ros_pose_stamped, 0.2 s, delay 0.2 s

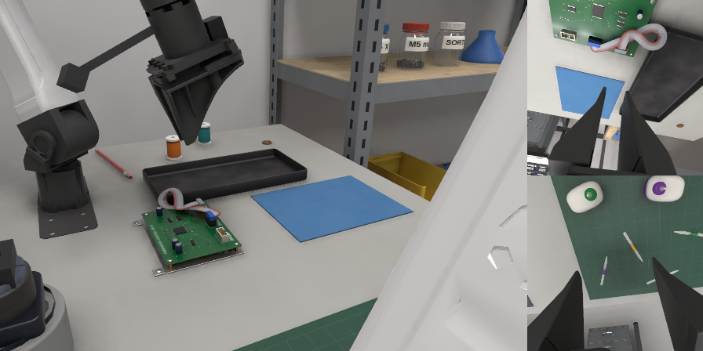R 397 -295 118, -5 1 -100, -6 100 2, 75. L 209 168 125, 34 -2 -94, -3 100 -3, 20. Camera 69 -326 282, 42 82 -39, 89 -45 1
right_pose: {position: {x: 0.3972, y: -0.2949, z: 0.1180}, orientation: {x: 0.028, y: -0.999, z: -0.007, w: 0.026}}
right_gripper: {position: 0.0750}
left_pose: {position: {x: 0.2085, y: 0.1676, z: 0.1248}, orientation: {x: -0.018, y: 0.985, z: -0.011, w: 0.171}}
left_gripper: {position: 0.0200}

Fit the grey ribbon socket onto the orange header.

right_pose: {position: {x: 0.3972, y: -0.2947, z: 0.1180}, orientation: {x: 0.028, y: -0.999, z: -0.007, w: 0.026}}
left_pose: {position: {x: 0.2053, y: 0.1703, z: 0.1243}, orientation: {x: -0.019, y: 0.986, z: -0.005, w: 0.166}}
